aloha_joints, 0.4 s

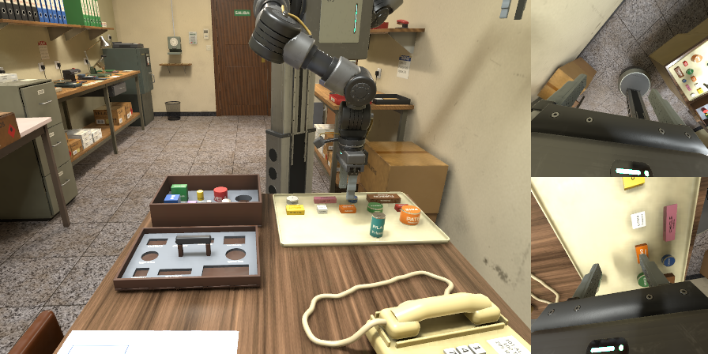R joints 72 41 -106 90 -62 -13 -98, 488 -324 101, 0 0 -100, -83 56 0, 68. L joints 142 31 -140 86 -77 44 130, 538 377 567, 0 0 -100, 0 -100 0, 110. Torso joints 912. Base. Camera 1045 -1031 489, -74 56 -37, 60 80 0
[2.482, 0.542, -2.443, 1.503, -1.348, 0.760, 2.275, 1.00, 1.261, 0.711, -1.845, 1.569, -1.090, -0.229, -1.707, 0.62, 0.912, 0.000, 0.000, 0.000]

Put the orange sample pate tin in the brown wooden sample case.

[2.482, 0.543, -2.443, 1.503, -1.348, 0.761, 2.274, 1.00, 1.272, 0.437, -1.826, 1.260, -1.124, -0.143, -1.715, 0.62, 0.912, 0.000, 0.000, 0.001]
